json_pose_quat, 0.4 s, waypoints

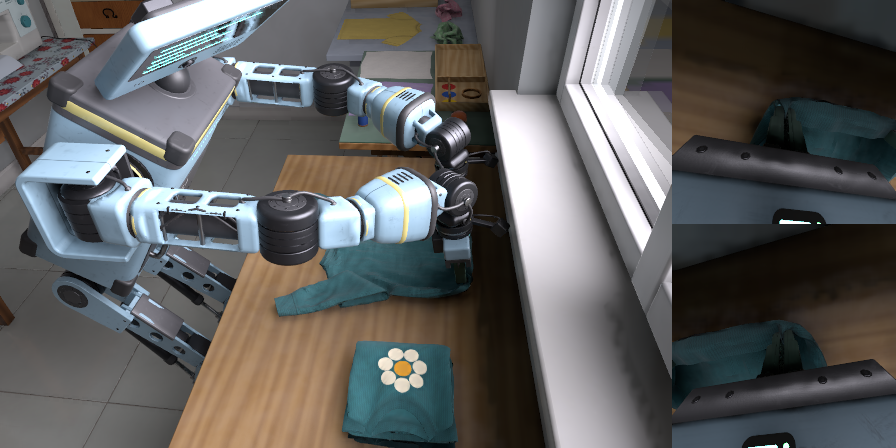R 706 -110 39, 17 0 -99, 0 -100 0, 4. L 708 70 44, 18 -1 -98, -1 -100 0, 4. Base. Camera 605 -885 798, -15 76 -63, 99 14 -6
{"right": {"position": [0.706, -0.110, 0.039], "rotation": [0.000, -0.996, 0.001, -0.084], "gripper": 0.004}, "left": {"position": [0.708, 0.070, 0.044], "rotation": [0.003, 0.996, -0.004, 0.092], "gripper": 0.004}, "base": [0.000, 0.000, 0.000]}

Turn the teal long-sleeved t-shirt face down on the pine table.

{"right": {"position": [0.719, -0.110, 0.039], "rotation": [-0.003, -0.993, 0.001, -0.115], "gripper": 0.001}, "left": {"position": [0.722, 0.071, 0.045], "rotation": [0.002, 0.992, -0.004, 0.123], "gripper": 0.001}}
